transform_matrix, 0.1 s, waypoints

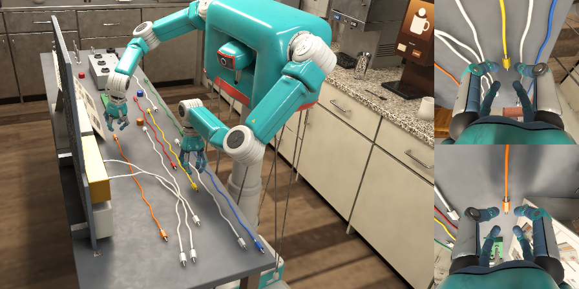R 422 -355 73, 4 -24 -97, 63 -74 21, 37, tips 0 -25 123, 25 0 123, 0 25 123, -25 0 123. L 278 53 73, 4 24 -97, -83 -52 -17, 37, tips 0 25 123, 25 0 123, 0 -25 123, -25 0 123. Base. Camera 837 1052 881, -46 -71 -52, -86 51 6
right matrix: 0.773 0.634 0.037 0.422 0.622 -0.745 -0.240 -0.355 -0.125 0.208 -0.970 0.073; gripper: 0.037; thumb: 0.000 -0.025 0.123; index: 0.025 0.000 0.123; middle: 0.000 0.025 0.123; ring: -0.025 0.000 0.123
left matrix: 0.549 -0.835 0.043 0.278 -0.816 -0.524 0.244 0.053 -0.181 -0.169 -0.969 0.073; gripper: 0.037; thumb: 0.000 0.025 0.123; index: 0.025 0.000 0.123; middle: 0.000 -0.025 0.123; ring: -0.025 0.000 0.123
base: 0.000 0.000 0.000

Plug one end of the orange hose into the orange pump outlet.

right matrix: 0.772 0.635 0.037 0.422 0.623 -0.744 -0.240 -0.355 -0.125 0.208 -0.970 0.066; gripper: 0.038; middle: 0.000 0.027 0.123; ring: -0.026 0.000 0.123
left matrix: 0.549 -0.835 0.043 0.279 -0.816 -0.524 0.244 0.053 -0.181 -0.169 -0.969 0.073; thumb: 0.000 0.026 0.123; ring: -0.026 0.000 0.123
